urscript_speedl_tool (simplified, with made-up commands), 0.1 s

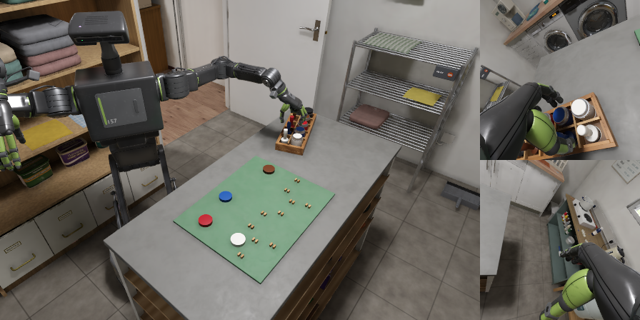R -595 527 703, 0 100 0, 34 0 -94, 96, tips 15 -12 123, 21 106 124, 4 106 125, -13 107 122, -28 104 102. L 233 776 1265, 1 100 1, -99 0 14, 67, tips 15 -6 124, 23 -88 125, 6 -88 126, -10 -40 66, -21 -39 59. Base. Camera 908, 0 62 78, 100 0 0

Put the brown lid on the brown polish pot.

right: speedl(in_tool([0.000, 0.000, 0.000, 0.00, 0.00, 0.00]), a=5)
right: rq_move(0)
right: set_thumb([0.000, 0.000, 0.000])
right: set_index([0.000, 0.000, 0.000])
right: set_middle([0.000, 0.000, 0.000])
right: set_ring([0.000, 0.000, 0.000])
right: set_little([0.000, 0.000, 0.000])
left: speedl(in_tool([0.230, 0.065, -0.001, 0.06, 0.03, 0.42]), a=5)
left: rq_move(76)
left: set_thumb([0.000, 0.000, 0.000])
left: set_index([0.000, 0.000, 0.000])
left: set_middle([0.000, 0.000, 0.000])
left: set_ring([0.000, 0.000, 0.000])
left: set_little([0.000, 0.000, 0.000])
set_base([0.000, 0.000, 0.00])
